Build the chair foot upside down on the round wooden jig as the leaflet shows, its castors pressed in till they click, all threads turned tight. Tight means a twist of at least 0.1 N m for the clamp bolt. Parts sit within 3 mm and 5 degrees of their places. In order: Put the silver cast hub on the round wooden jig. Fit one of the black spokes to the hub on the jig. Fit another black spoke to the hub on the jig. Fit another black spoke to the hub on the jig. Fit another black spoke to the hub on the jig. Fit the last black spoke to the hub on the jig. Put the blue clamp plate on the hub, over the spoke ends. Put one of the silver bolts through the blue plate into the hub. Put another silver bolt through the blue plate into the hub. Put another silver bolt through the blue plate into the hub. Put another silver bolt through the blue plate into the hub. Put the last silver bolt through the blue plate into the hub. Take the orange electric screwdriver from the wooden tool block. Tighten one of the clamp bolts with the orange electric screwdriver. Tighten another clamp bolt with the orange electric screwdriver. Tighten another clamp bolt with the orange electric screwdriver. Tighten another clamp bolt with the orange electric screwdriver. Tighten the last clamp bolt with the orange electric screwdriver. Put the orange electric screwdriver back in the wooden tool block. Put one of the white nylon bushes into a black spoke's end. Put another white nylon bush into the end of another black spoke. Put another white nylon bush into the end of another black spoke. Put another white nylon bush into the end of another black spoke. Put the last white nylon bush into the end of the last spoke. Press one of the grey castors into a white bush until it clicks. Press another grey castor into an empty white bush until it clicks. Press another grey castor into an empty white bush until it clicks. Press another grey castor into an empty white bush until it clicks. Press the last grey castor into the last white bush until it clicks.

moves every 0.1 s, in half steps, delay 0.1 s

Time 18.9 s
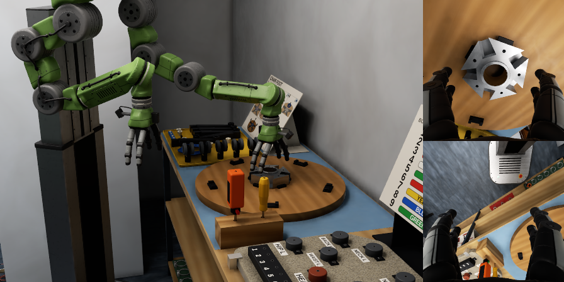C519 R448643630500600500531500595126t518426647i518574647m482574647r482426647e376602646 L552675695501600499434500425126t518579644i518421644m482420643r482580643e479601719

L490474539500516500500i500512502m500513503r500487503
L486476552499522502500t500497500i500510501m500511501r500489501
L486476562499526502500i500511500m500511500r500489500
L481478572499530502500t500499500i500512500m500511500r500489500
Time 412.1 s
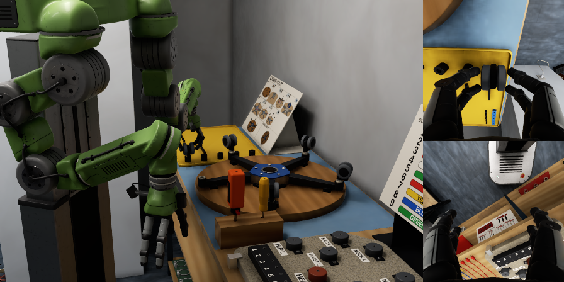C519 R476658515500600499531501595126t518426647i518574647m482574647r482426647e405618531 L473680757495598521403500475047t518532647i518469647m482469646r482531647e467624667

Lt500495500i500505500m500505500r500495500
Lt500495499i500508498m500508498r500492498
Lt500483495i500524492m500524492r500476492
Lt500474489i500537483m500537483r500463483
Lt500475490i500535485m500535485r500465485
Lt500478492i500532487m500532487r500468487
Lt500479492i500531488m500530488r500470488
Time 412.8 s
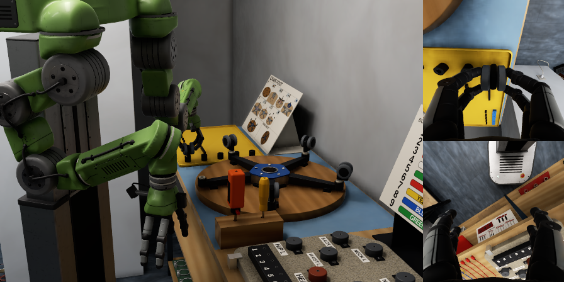C519 R476658515500600499531501595126t518426647i518574647m482574647r482426647e405618531 L473680757495598521403500475037t519526646i518473646m482473646r482526646e467624667

Lt500480493i500530489
Lt500481493i500529489m500529489r500471489
Lr500472489
L501496498m500528489
L501480498
L501462498
L500448494499502502500
L501444488499506502500
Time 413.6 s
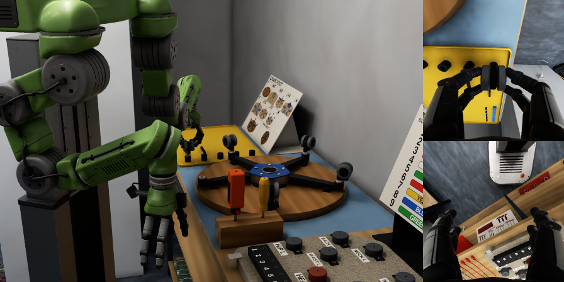C519 R476658515500600499531501595126t518426647i518574647m482574647r482426647e405618531 L473675756494598521403500475037t519526646i518473646m482473646r482526646e467623667

L506450470500516500500
L508462446500530500500
L512472423499544502500
L517476405498554501500
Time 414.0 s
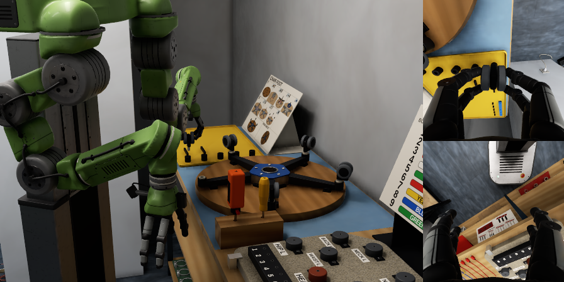C519 R476658515500600499531501595126t518426647i518574647m482574647r482426647e405618531 L475666748497597523400499491037t519526646i518473646m482473646r482526646e467624662

L518478391498562501500
L518482383498568501500e492526413
L521488379495570503500e492522411
L522490378495570503500e492514413
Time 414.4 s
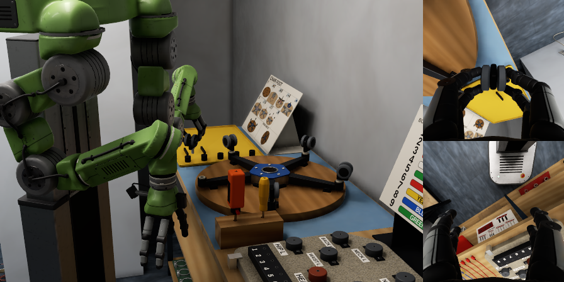C519 R476658515500600499531501595126t518426647i518574647m482574647r482426647e405618531 L478661725506597522407498537037t519526646i518473646m482473646r482526646e465630644

L521492379496570501500
L521496379494570500500
L520498383493568502500
L518500391495564503500e484482417
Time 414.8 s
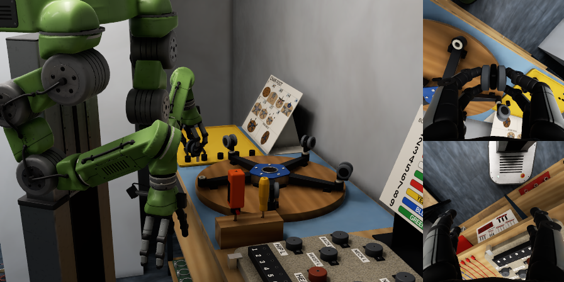C519 R476658515500600499531501595126t518426647i518574647m482574647r482426647e405618531 L483660699514598515437497577037t519526646i518473646m482473646r482526646e462632624

L516500407496556501500
L514502423494546498500
L510510447496532499500
L506516469496520501500
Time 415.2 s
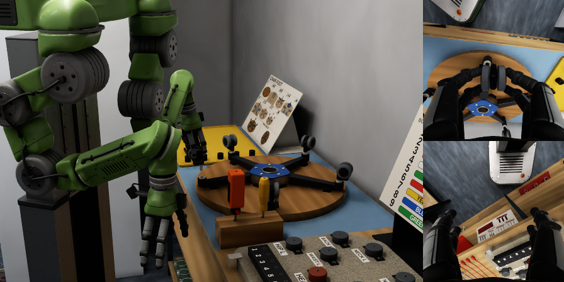C519 R476658514500600499531501595126t518426647i518574647m482574647r482426647e405618531 L486660680517598507470498595037t519526646i518473646m482473646r482526646e459629609

L504512486
L501504496498502499500
hold
hold
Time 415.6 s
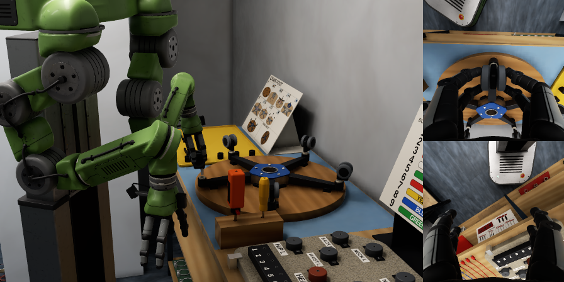C519 R476658515500600499531501595126t518426647i518574647m482574647r482426647e405618531 L486662678517598505475500597037t519526646i518473646m482473646r482526646e458629606

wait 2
L498500499
L498502499
hold
L500500500
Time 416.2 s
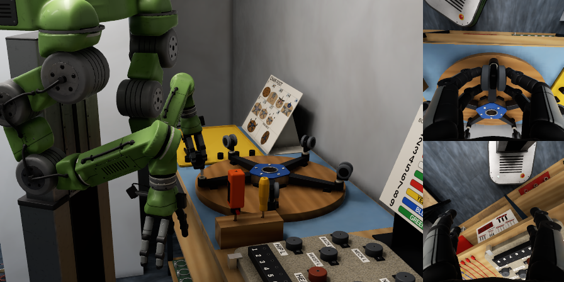C519 R476658515500600500531500595126t518426647i518574647m482574647r482426647e405618531 L486662678517598505475500597037t519526646i518473646m482473646r482526646e458629606

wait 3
L501500502
L501502502
L500506500
L500510500
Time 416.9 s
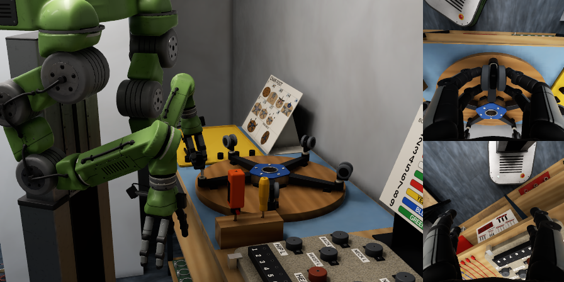C519 R476658515500600500531500595126t518426647i518574647m482574647r482426647e405618531 L487663678517598505475500597037t519526646i518473646m482473646r482526646e458630606

L500510500
L500510500
L500510500
L500510500
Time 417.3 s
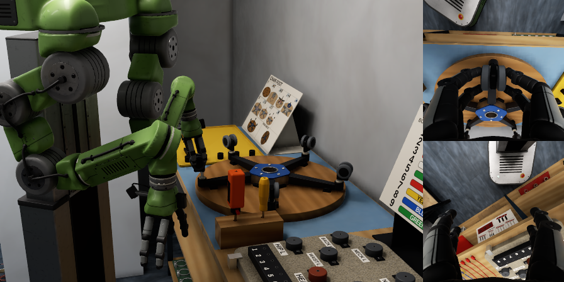C519 R476658515500600500531500595126t518426647i518574647m482574647r482426647e405618531 L486665678517598505475500597037t519526646i518473646m482473646r482526646e458631606

L500508500
L500506500
L500502500500500500500
hold
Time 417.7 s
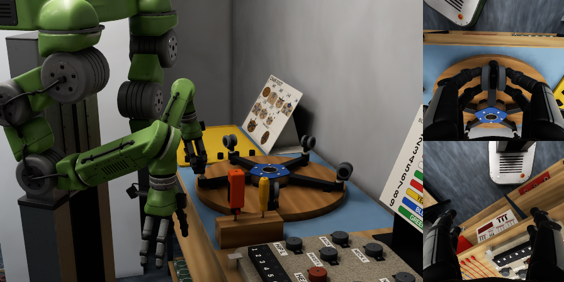C519 R476658515500600500531500595126t518426647i518574647m482574647r482426647e405618531 L486667678517598504475500597037t519526646i518473646m482473646r482526646e458632606

hold
hold
L501502496
L502504494
L501506496
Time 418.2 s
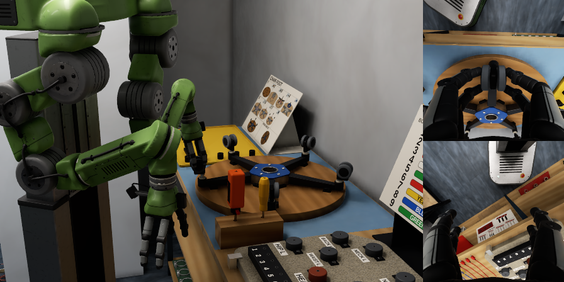C519 R476658515500600500531500595126t518426647i518574647m482574647r482426647e405618531 L487667678517598504475500597037t519526646i518473646m482473646r482526646e457632605

L502508499
L502510501
L500510500
L500510500
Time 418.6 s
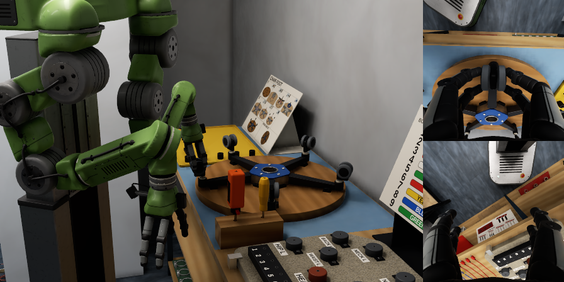C519 R476658515500600500531500595126t518426647i518574647m482574647r482426647e405618531 L487669678517599504475500597037t519526646i518473646m482473646r482526646e457632605

L500512500
L501514498
L502518499498500501500t500480493i500530488m500529489r500471489
L502522501
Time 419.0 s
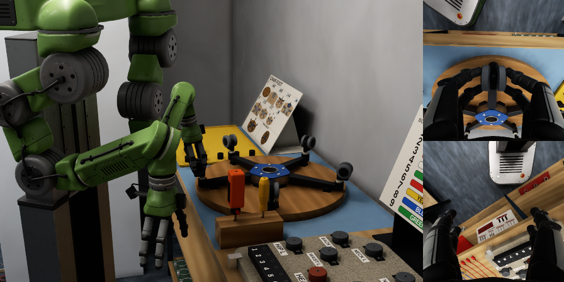C519 R476658514500600500531500595126t518426647i518574647m482574647r482426647e405618531 L487670678517598505475499597037t519526646i518474646m482474645r482526646e457633605

L502526501i500530488m500530488r500470488
L502528499
L502532499t500479492i500531488r500469488
Lt500478492i500532488m500532488r500468487
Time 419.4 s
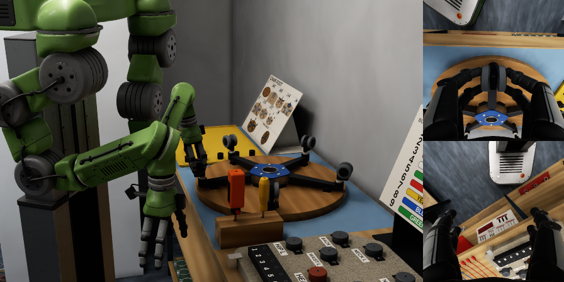C519 R476658514500600500531500595126t518426647i518574647m482574647r482426647e405618531 L487670678517598505475499597036t519526646i518474645m482474645r482526645e457633605

Lt500477491i500534486m500534487r500466486
L502526499t500475490i500536484m500536485r500464484
L502520499i500537484r500463484
L502516499t500474490m500537484r500463483
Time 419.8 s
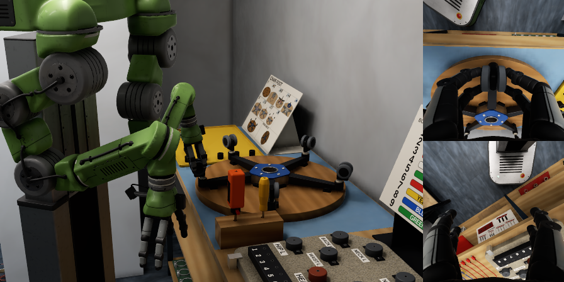C519 R476658514500600500531500595126t518426647i518574647m482574647r482426647e405618531 L487670678517598505475499597036t519526645i518474645m482474645r482526645e457633605

L502512499
L502508499
L501502498
L501498498
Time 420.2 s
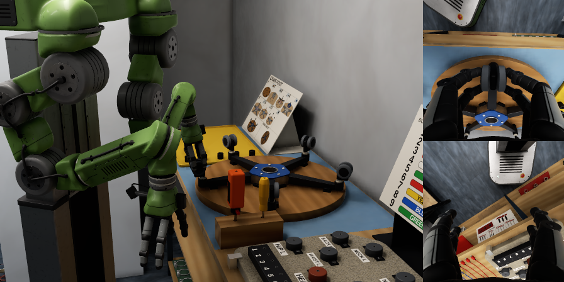C519 R476658514500600500531500595126t518426647i518574647m482574647r482426647e405618531 L487670678516599504475500597036t519526645i518474645m482474645r482526645e457633605

hold
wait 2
Lt500487496i500520494m500520494r500480494
L502498499t500499500i500501500m500501500r500499500
Lt500501500i500499500m500499500r500501500
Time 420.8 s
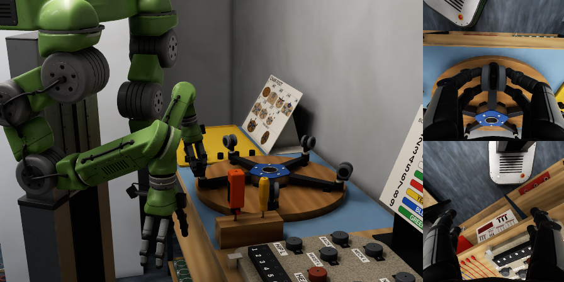C519 R476658515500600500531500595126t518426647i518574647m482574647r482426647e405618531 L487670678516599504475500597037t519527646i518473646m482473645r482527646e457632605

L500496500t500501500i500499500m500499500r500501500
L500482500t500501500i500499500m500499500r500501500
L500462500
L500442500
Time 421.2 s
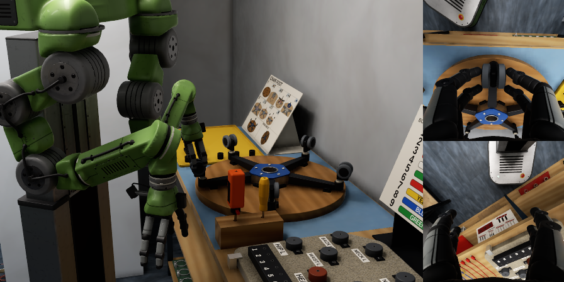C519 R476658515500600500531501595126t518426647i518574647m482574647r482426647e405618531 L487667678516599504475500597042t519529646i518471646m482471646r482529646e457632605

L500428500i500499500m500499500r500501500
L500420500t500502500i500498500m500498500r500502500
L500420500m500498501
L500432500i500498501m500498501r500502501
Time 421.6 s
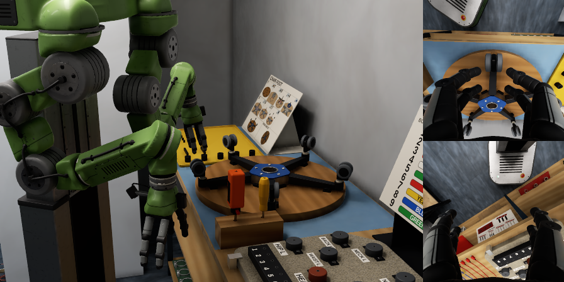C519 R476658515500600500531501595126t518426647i518574647m482574647r482426647e405618531 L487651678516599504475500597044t519530646i518470646m482470646r482530646e458623608

L500450500t500501501
L500472500
hold
hold
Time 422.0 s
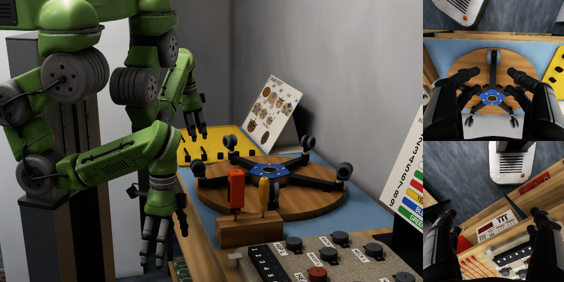C519 R476658514500600500531500595126t518426647i518574647m482574647r482426647e405618531 L487642678516599504475500597047t519532647i518468647m482468647r482532647e458614609

hold
hold
hold
hold
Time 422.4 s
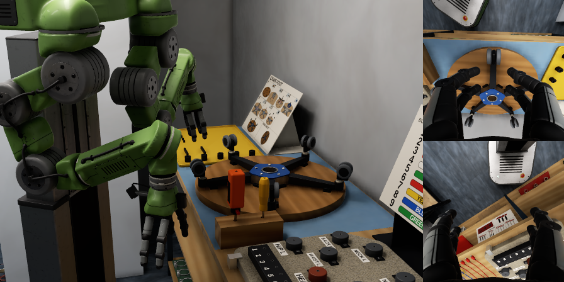C519 R476658515500600500531500595126t518426647i518574647m482574647r482426647e405618531 L487642678516599504475500597047t519532647i518468647m482468647r482532647e458614609

hold
hold
hold
hold
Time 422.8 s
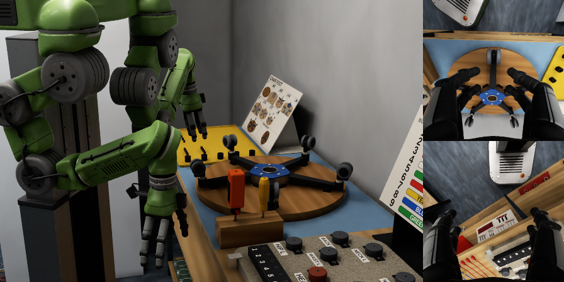C519 R476658515500600500531500595126t518426647i518574647m482574647r482426647e405618531 L487642678516599504475500597047t519532647i518468647m482468647r482532647e458614609

done
